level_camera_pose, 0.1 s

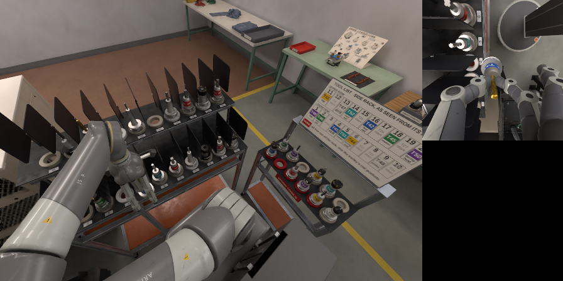R -278 626 282, 0 100 0, 46 0 -89, 3, tips 0 -13 175, 30 95 176, 0 13 178, -30 94 176. Base. Head -40 52. Camera 1842, 0 79 62, 100 0 0
R430656320500600500546500411003t500500500i500500500m500500500r500500500 B500500500 E500500

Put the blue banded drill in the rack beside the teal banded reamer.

R430655320500600500546500411000t500524487m500462477r500501500
